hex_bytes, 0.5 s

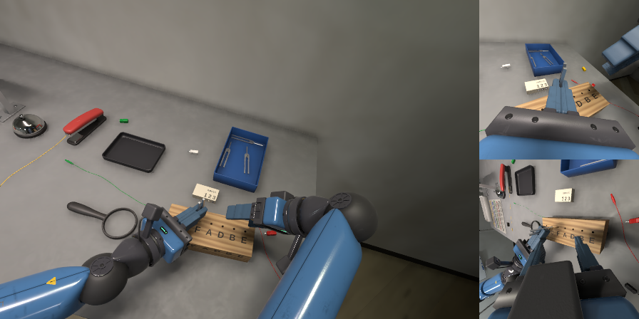R 88 467 213, -59 75 29, 80 60 6, 60. L -8 514 240, 63 30 71, 75 0 -66, 4. Base. Camera 634, 13 78 62, 99 -17 0

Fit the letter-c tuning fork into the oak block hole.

8008008008008008005BD75A80C835800800800FEB800800800
